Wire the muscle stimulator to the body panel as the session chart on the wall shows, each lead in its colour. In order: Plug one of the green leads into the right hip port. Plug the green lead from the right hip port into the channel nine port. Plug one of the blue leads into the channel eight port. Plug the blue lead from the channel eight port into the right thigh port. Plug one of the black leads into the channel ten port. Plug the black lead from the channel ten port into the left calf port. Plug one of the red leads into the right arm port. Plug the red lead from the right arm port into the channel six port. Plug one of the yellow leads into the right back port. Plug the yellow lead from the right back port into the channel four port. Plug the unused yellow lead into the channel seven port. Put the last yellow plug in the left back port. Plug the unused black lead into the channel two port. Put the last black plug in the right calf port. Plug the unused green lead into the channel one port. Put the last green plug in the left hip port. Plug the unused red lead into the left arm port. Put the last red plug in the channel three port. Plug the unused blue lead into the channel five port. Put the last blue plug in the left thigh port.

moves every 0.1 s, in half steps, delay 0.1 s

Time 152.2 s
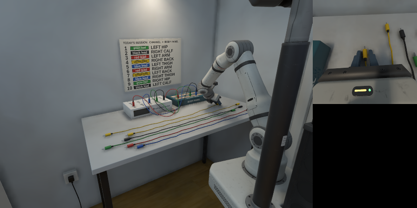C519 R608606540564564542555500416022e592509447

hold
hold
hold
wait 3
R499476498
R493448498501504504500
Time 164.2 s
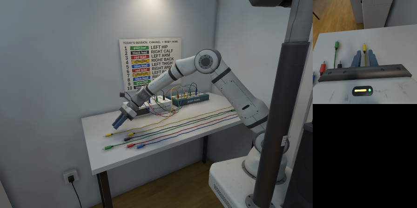C519 R435598439432564465454500589023e549517423

R465536476
R469534481500498500500
R477528485
R483522490
R493510498
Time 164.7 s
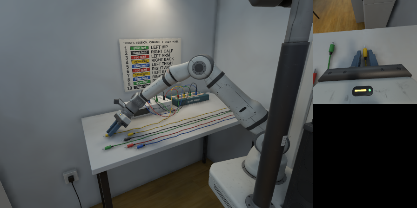C519 R428606434433564464452500588023e542523423

hold
R500502500500500500477
hold
hold
hold
hold
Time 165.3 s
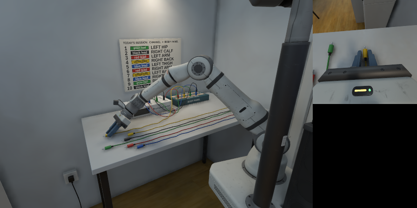C519 R428606434433564463452500588014e542523423

hold
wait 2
R507478510
R515452521503498498500
R536426536510494497500
R551420547516488495500
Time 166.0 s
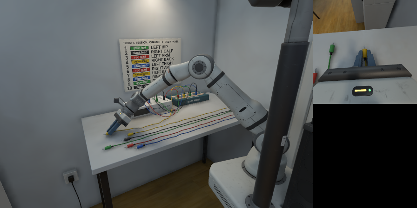C519 R430600437433565464452499587013e546519423

R563424553524482492500
R567436555530478490500
R569448551532476489500
R572456551532476489500
R572462551533476488500
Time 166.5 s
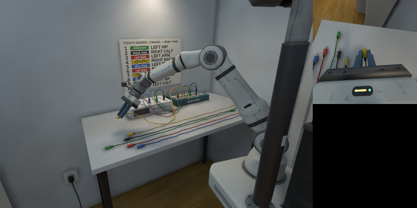C519 R446584450443577470437484576013e558511423

R572466551533476488500
R574466550533476488500
R574466550533476488500
R574466547535476490500
R573466549533476491500
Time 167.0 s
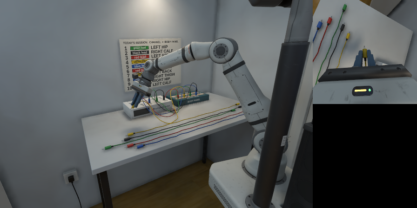C519 R464575463456588484422471555013e567505421

R574468547532476489500
R573468549533476488500
R570468548533476488500
R569466551533476488500
R562470558532478489500
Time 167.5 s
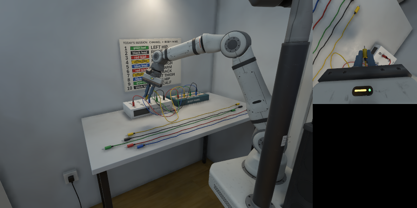C519 R482567475465594501410466528013e577500418

R554472564532478489500
R543476575533476488500
R530480582535476490500
R514484587535476490500
R498488588533478491500
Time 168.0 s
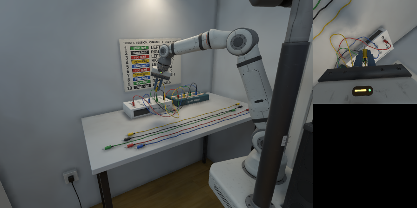C519 R494561493471593522404471500013e579500419

R488494588533478491500
R482496590533478491500
R479496587535476490500
R476498587535476490500
R476500589535476490500
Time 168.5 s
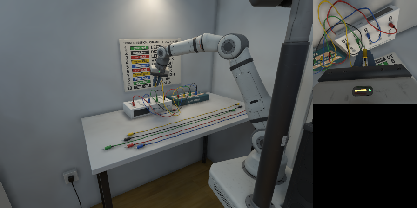C519 R489559518473586544406485471013e573505428

R476504589533478491500
R479532583529480492500
R482564567525482494500
R491590541516488495500
R496592515
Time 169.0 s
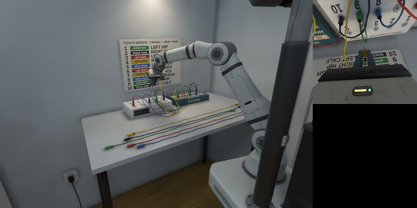C519 R484570536470576557411500454013e567512436

R500574500503500500500
R500552497
R500530497
R499516498
R500506500
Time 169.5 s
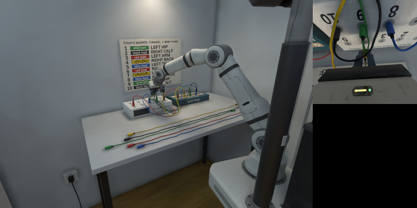C519 R484582536470575558411500454013e565513438

hold
hold
hold
hold
hold
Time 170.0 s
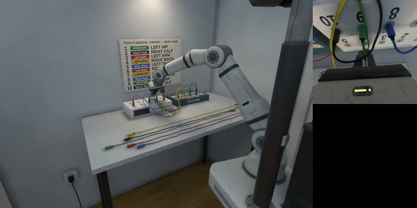C519 R484582536470576558411500454013e565513438

hold
hold
R499506498
R499510498
R497514500
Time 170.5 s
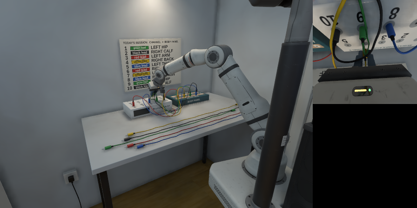C519 R484583536470576558411500454013e565514438

R500512500
R500512500
R500510500
R500508500
hold
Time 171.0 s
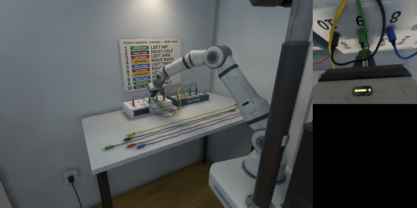C519 R484585536470575558411500454013e565514438

hold
R500516500
R500526500
R500534500
R500534500
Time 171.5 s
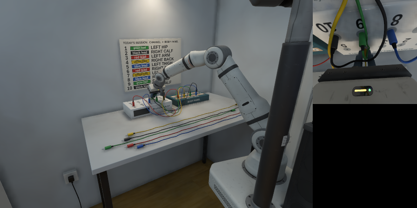C519 R484587536469574559411500454013e564514438

R500534500
R500526500
R500516500
R500506500
R500500500
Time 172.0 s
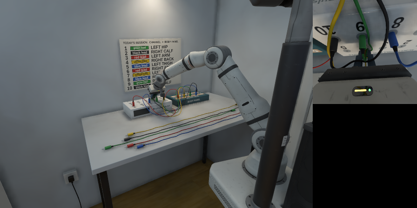C519 R484588536469575559411500454013e564514439

R500496500
hold
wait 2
R500496497500500500510
hold
hold
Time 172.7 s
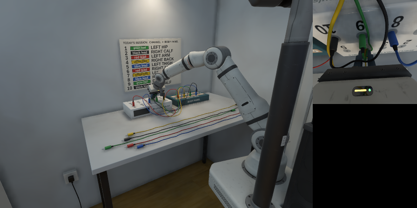C519 R484588536470576558411500454013e564515439

hold
R501502502
hold
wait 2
R506478488
R514454472
